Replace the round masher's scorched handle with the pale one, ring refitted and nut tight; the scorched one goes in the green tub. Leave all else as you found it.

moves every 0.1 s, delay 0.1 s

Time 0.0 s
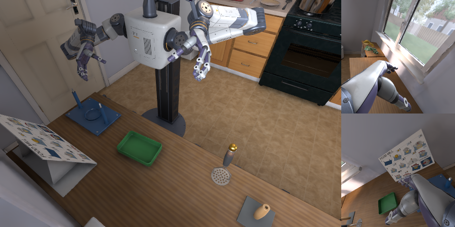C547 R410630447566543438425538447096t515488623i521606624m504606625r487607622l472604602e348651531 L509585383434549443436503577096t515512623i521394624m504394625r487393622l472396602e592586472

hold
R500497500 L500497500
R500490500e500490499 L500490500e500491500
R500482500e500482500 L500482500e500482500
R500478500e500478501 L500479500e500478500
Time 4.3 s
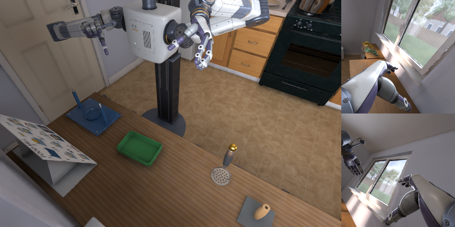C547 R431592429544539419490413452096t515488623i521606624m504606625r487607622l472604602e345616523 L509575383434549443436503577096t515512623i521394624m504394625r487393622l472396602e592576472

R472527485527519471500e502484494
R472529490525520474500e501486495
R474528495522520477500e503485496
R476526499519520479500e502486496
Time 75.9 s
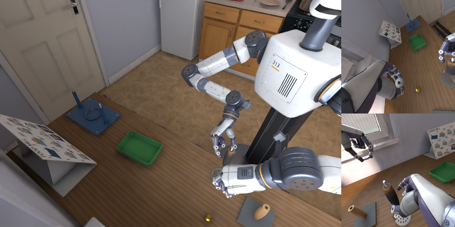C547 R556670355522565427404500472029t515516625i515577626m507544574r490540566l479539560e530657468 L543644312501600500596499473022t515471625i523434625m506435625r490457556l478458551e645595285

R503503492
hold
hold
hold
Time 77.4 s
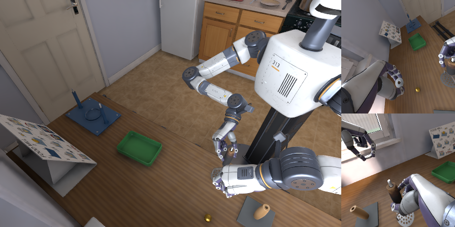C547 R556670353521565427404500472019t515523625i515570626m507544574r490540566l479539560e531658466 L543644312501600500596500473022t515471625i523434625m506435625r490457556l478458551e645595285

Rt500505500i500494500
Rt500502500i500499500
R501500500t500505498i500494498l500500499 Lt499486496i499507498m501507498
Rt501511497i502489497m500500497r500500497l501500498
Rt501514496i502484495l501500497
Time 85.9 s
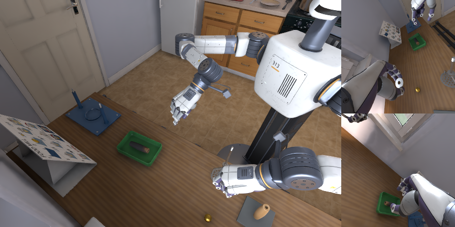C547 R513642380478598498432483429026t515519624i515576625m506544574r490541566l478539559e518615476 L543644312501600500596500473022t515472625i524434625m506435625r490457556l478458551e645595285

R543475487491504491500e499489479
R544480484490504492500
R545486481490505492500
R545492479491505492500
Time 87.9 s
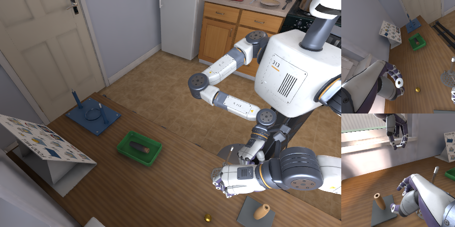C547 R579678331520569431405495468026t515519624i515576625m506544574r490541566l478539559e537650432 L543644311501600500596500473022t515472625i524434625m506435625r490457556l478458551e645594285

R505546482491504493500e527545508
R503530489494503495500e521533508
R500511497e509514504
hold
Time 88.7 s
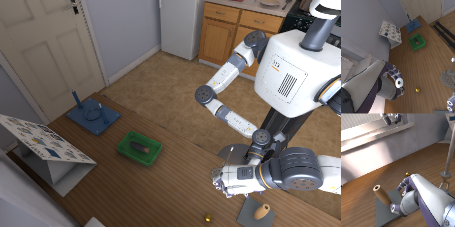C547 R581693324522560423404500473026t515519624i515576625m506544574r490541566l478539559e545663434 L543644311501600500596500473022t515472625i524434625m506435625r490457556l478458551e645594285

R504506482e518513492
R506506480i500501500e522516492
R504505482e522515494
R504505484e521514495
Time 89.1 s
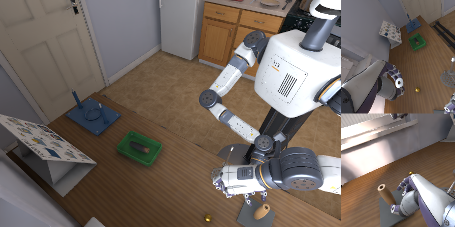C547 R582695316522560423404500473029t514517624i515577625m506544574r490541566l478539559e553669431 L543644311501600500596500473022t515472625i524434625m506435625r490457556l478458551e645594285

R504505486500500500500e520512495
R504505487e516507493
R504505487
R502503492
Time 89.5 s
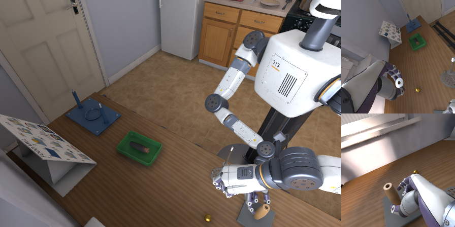C547 R584698310522560423404500473029t514517624i515577625m506544574r490541566l478539559e560672428 L543644311501600500596500473022t515472625i524434625m506435625r490457556l478458551e645594285

hold
hold
hold
hold
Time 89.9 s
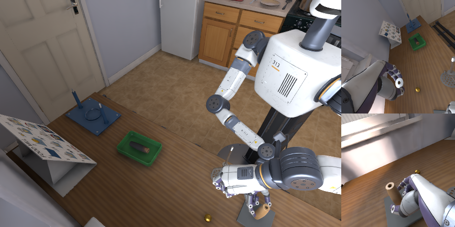C547 R584698310522560423404500473029t514517624i515577625m506544574r490541566l478539559e561672427 L543644312501600500596500473022t515472625i524434625m506435625r490457556l478458551e645594285

Rt500505500i500495500
hold
Rt500505500i500495500
Rt500504500i500495500
Rt500504500i500495500
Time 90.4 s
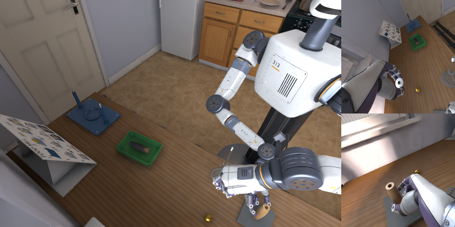C547 R584698310522560423404500473021t515522624i515572625m506544574r490541566l478539559e561672427 L543644311501600500596500473022t515472625i524434625m506435625r490457556l478458551e645594285

Rt500504500i500495500
Rt500504500i500495500
Rt500501500i500498500
Rt501506498i501493498m500500499r500500499l501500499
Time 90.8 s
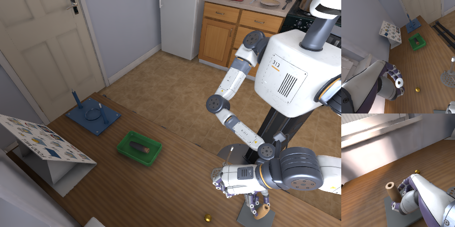C547 R584698310522560423404500473016t515525625i515568626m506544574r490541566l478539559e561672427 L543644311501600500596500473022t515472625i524434625m506435625r490457556l478458551e645594285

Rt501512497i501488497m500500497r500500497l501500497
Rt502515496i502486496
Rm500500497r500500497l501500497
R500495500t501515496i502486496m500500497r500500497
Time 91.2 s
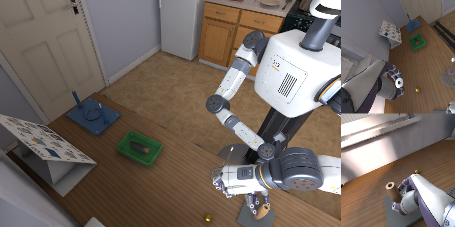C547 R584698310522560423404500473015t515526624i515567625m506544571r490541563l479540557e561672427 L543644311501600500596500473022t515472625i524434625m506435625r490457556l478458551e645594285

R500487500t501514497m500500497l500500498
R500481500m500500497r499500497l500500498
R501478500
R500474500m500500497r500501497l500501498e494491494
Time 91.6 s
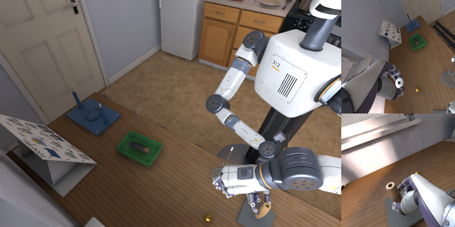C547 R584692310522560423404500473015t514526624i515567625m506544567r490540559l479540554e559671426 L543644311501600500596500473022t515472625i524434625m506435625r490457556l478458551e645594285

R500468500e491488492
R498461503m500500497r500501498l500501498e488484492
R495455508e477472492
R491451513e466459494
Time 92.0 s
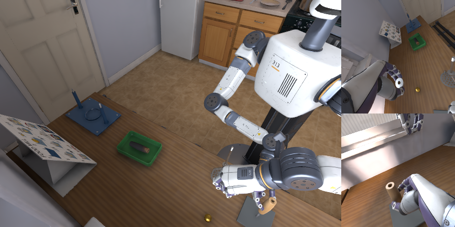C547 R583674311522560423404500473014t514526624i515567625m506544564r490541557l478541551e553663423 L543644311500600500596500473022t515472625i524434625m506435625r490457556l478458551e645594285

R488452517m500501499r500501499l500501499e464455497
R486453520e463450502
R484454524e465450508
R481458528e469457516
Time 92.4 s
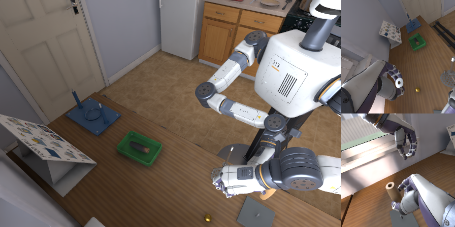C547 R578656319522560423404500473015t514526624i515567625m506545563r490542556l478542551e538643424 L543644311501600500596500473022t515472625i524434625m506435625r490457556l478458551e645594285

R479462531e473470523
R477465533e476479528
R475468535e478484533
R476472534e481486534
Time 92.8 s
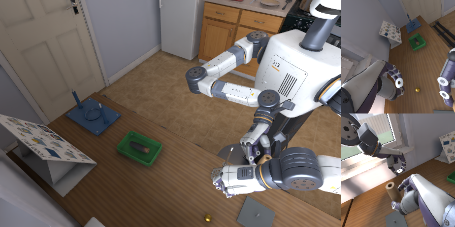C547 R568639334522560423404500473015t514526624i515567625m506545563r490542556l478542551e527632436 L543644311500600500596500473022t515472625i524434625m506435625r490457556l478458551e645594285

R479479530e485489531
R482488526e488495530
R485497523e491500529
R486503521
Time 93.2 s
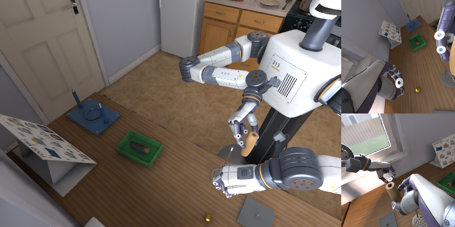C547 R560633346522560423404500473015t514526624i515567625m506545563r490542556l478542551e522629449 L543644311500600500596500473022t515472625i524434625m506435625r490457556l478458551e645594285

R486507520
R489506515
R495503507500499500500
hold
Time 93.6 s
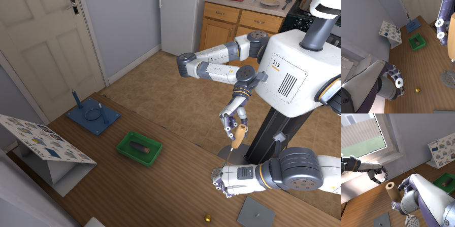C547 R556635353522560423404500473015t514526624i515567625m506545563r490542556l478542551e521631458 L543644312501600500596500473022t515472625i524434625m506435625r490457556l478458551e645594285

hold
hold
R500502500
R499504500
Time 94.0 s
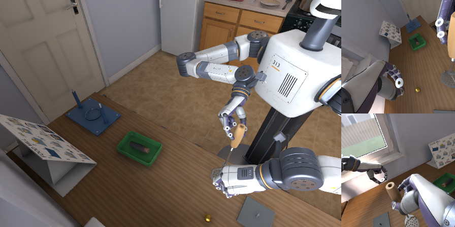C547 R556635353522560423404500472015t514526624i515567625m506545563r490542556l478542551e521632458 L543644311501600500596500473022t515472625i524434625m506435625r490457556l478458551e645594285

R499505499
R499505499
R500506499
R500506500
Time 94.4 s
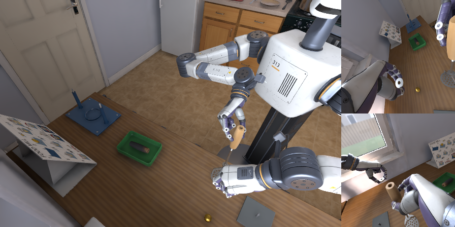C547 R556637352522560423404500472015t514526624i515567625m506545563r490542556l478542551e521633459 L543644311501600500596500473022t515472625i524434625m506435625r490457556l478458551e645594285

R500506500
R500505500
R500505500e500500501
R500506500e500500501
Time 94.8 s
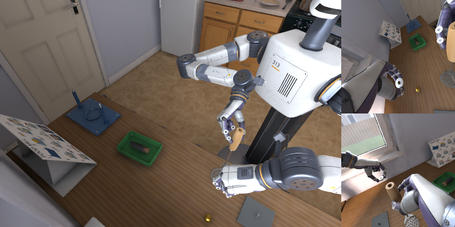C547 R556640352522560423404500472015t514526624i515567625m506545563r490542556l478542551e521635459 L543644311501600500596500473022t515472625i524434625m506435625r490457556l478458551e645594285

R500504500
hold
hold
R500516501
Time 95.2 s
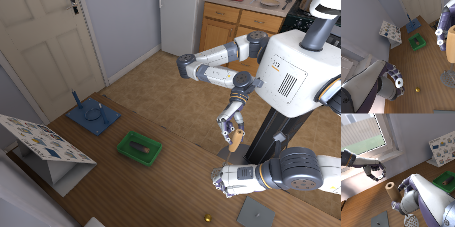C547 R556641352522560423404500472015t514526624i515567625m506545563r490542556l478542551e521635460 L543644311501600500596500473022t515472625i524434625m506435625r490457556l478458551e645594285

R500532501
R500539500e507523509
R500538500e507519508
R500535501e507519509
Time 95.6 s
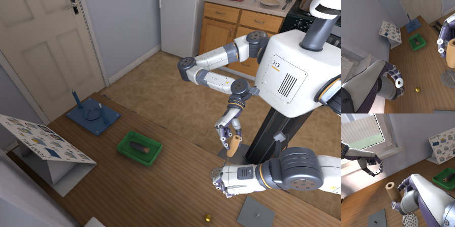C547 R556654352522560424404500472015t514526624i515567625m506545563r490542556l478542551e524644463 L543644312501600500596500473022t515472625i524434625m506435625r490457556l478458551e645594285

R500532501e508518508 Li499504499m501504498
R501525500e506513506
R501518500e504509504
R500514501e503507503
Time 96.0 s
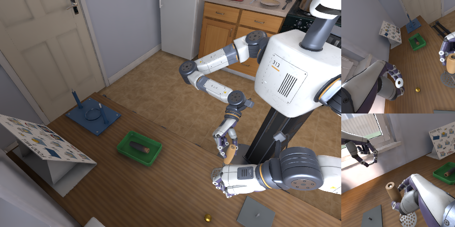C547 R556666352522560423404500472015t514526624i515567625m506545563r490542556l478542551e527650466 L543644311500600500596500473023t515472625i523434625m507434625r490457556l478458551e645594285

R500511501
R500506500
hold
hold
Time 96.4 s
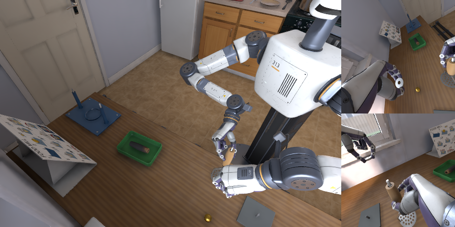C547 R556670352522560423404500472015t514526624i515567625m506545563r490542556l478542551e527651467 L543644311501600500596500473023t515472625i523434625m507434625r490457556l478458551e645594285

Rt502511497i501489497
Rt501504499i501496499
Rt500499500i500501500
Rt500497500i500503500
Rt500495500i500505500
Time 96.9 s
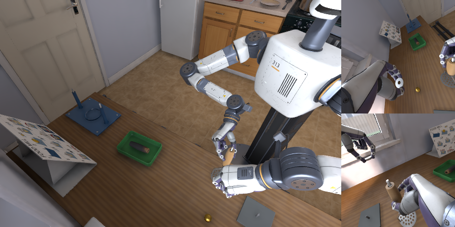C547 R556670352522560423404500472017t514524624i515568625m506545563r490542556l478542551e527651467 L543644311501600500596500473023t515472625i523434625m507434625r490457556l478458551e645594285

Rt500490500i500510500m500499505r500500503l500498504
Rt500493500i500507500m500499506r500499504l500499503
Rm500500506r500498507l501498505
Rt501500500m500500506
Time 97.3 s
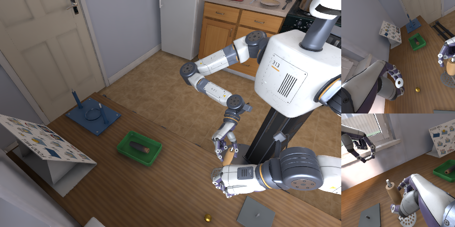C547 R556670352522560423404500472030t514516624i515577625m506544569r490541560l478540554e527651467 L543644311501600500596500473023t515472625i523434625m507434625r490457556l478458551e645594285

Rm500500505r500499504l500500502
R499500502l500500502
R496499512m500500502r500500502
R493498522500501500500l500500502
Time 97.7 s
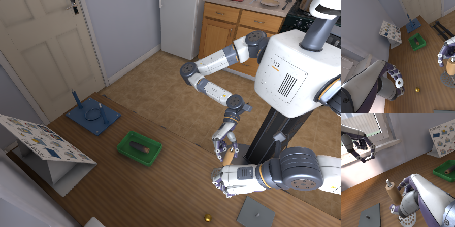C547 R556670353522560423404500472029t515516624i515577625m506544573r490540564l478540557e527651469 L543644311501600500596500473023t515472625i523434625m507434625r490457556l478458551e645594285

R494501527500502500500l500500502e499496527
R498506526501503500500r500500501
R503513520504508500500
R508519514505513500500
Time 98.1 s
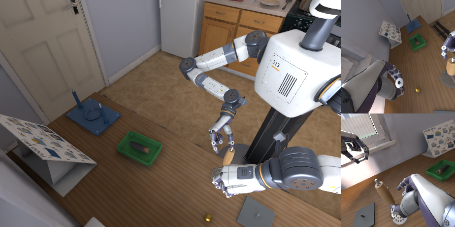C547 R554672364519561423403500476029t515516624i515577625m506544574r490540566l478539559e528652477 L543644312500600500596500473023t515472625i523434625m507434625r490457556l478458551e645594285

R512523510506515500500
R514525508506515501500e515525475
R514526508507516501500e517524473
R514526508507516500500e520525474
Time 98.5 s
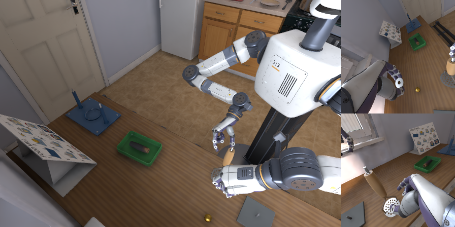C547 R558682369502568427400501498029t515516624i515577625m506544574r490540566l478539559e535663468 L543644311501600500596500473023t515472625i523434625m507434625r490457556l478458551e645594285

R514525507506516500500e522525476 Lt502490497m500505499
R513524507506515501500e526527481
R508515504504509500500e520519490
hold
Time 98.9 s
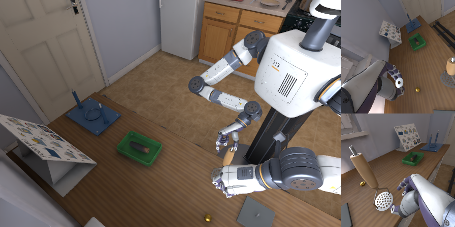C547 R563692372487574434402500519029t515516624i515577625m506544574r490540566l478539559e544673461 L543644311501600500596500473023t516472624i524434625m507434625r490457556l478458551e645594285

hold
R500500500
R500501499t500506500i500494500 L501500502500499500500
R499508492t500503500i500496500e507506500 L504498512500493500500
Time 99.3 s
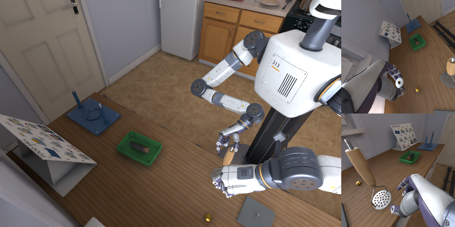C547 R563693372487574435402500520029t515517624i515577625m506544574r490540566l478539559e544673461 L543644312501600500596500473023t516472624i524434625m507434626r490457556l478458551e645594285

R497514485t500506499i500494499m500500499r500500499l501500499e514512499 L508497523500487500500
R496517483t500503500i500495500m500499500r499500500l501500500 L510496530499484500500
R497517483t500503500m499500500 L510496531499483500500t500488497i499506499m500506498
R497514486t500502501i500496501m500500501 L509496530500483500500t500487497
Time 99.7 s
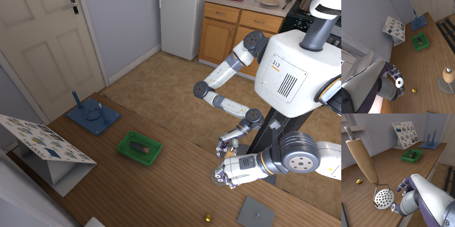C547 R562699366487575435402500520019t515522624i515570625m506543574r490540566l479539559e549677459 L546643321500600499600500491023t516472624i524434625m507434626r490457556l478458551e646590286

R498511489t500503500i500496500 L509497529501483500500t500486496i499507498m499507497
R498509490t500504500 L509497530500483500500
R498509491t500502500i500496499 L510496530500484500500
R498509492t500506499i501492498m500500498r500500499l500500499 L509497529500484500500e480481509
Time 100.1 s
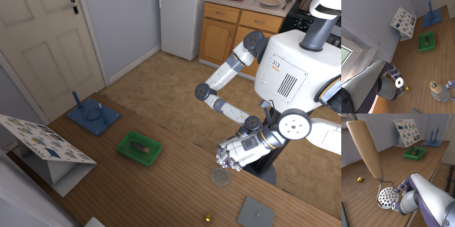C547 R561704361487574435402500520014t515526624i515566625m506543575r490540566l479539559e550678457 L550642334500600499599500517022t515471624i524434625m506435625r490457556l478458551e640585289

R499508493t500502500i500497500m500500499r501500500l500499500 L508499527500485499500e477480511
R499508493t500506499i500494499m500500498r500500498l500500499 L508501524500486500500e477484511
R498509492t499499501i499504501m500500501r500500501l500500501 L507502522500487500500e478486511
R498509492r500500501 L507503521500488500500e477487512
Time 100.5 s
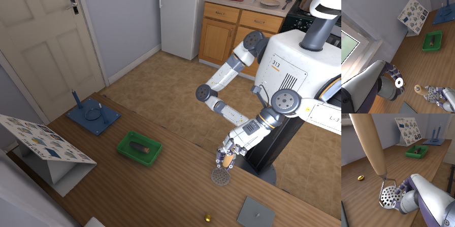C547 R560707358487574435402500520006t516531624i516560625m507543573r490540565l479539559e551678455 L554641345500600499593501538022t515471624i524434625m506435625r490457556l478458551e631578293

R499508493 L506504519501489500500e477488513
R500504496 L503502512t501488497m500506498e486493508
L501501504500498499500t500489498i499505499
Lt500491498m501505499
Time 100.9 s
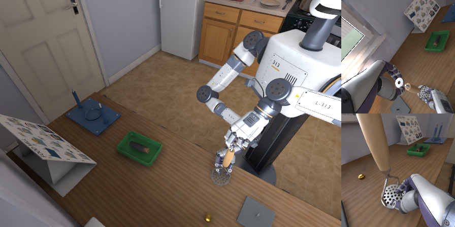C547 R560710356487574434402500520011t515528625i515564625m507543574r490540566l478539560e552678454 L556642352500600500587500549022t515472624i524434625m506435625r490457556l478458551e625574297

Li499504499
R500501500 L500500500
R500503500
R500505500
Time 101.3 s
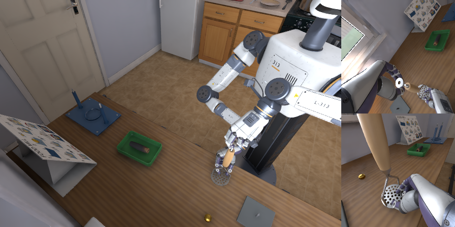C547 R560710355487574434402500520011t515528625i515565625m507543574r490540566l478539560e552678454 L556643351500600500587500549023t515472625i523434625m507434626r490457556l478458551e625574297

R500507500
R499508500t499500499i500501500
hold
R500509499501500500500
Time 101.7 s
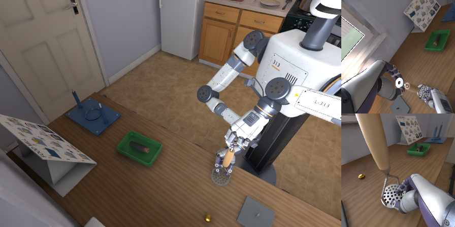C547 R560711356486574434402500520011t517528624i516564625m507543574r490540566l478539560e553679455 L557642352500600499587500549023t515472625i523434625m507434626r490457556l478458551e625574297

R500509499t497501500
hold
Rt498506499i500495499m500500499r500500499l501500499
Rt499511497i501490497m500500497r500500497l501500497
